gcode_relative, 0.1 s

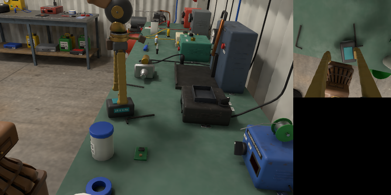R 763 86 77, 0 1 -100, 36 -93 -1, 101. Camera 925 -752 499, -6 89 -46, 100 8 4

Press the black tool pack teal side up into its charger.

G91 G1 X0.0 Y0.1 Z-1.7
